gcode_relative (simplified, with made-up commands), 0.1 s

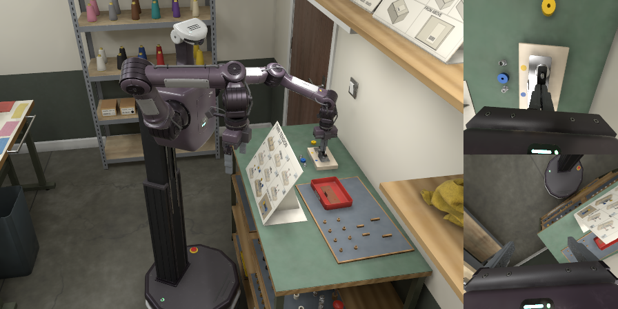R 396 -347 496, 0 0 -100, 0 100 0, 110. L 549 494 73, 0 0 -100, 88 47 0, 2. Base. Camera 792 -1378 1238, -31 78 -55, 93 36 -1

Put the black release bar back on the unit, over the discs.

T2 G91 G1 X0.0 Y0.0 Z0.0 A0.0 B0.0 C0.0 S0.0
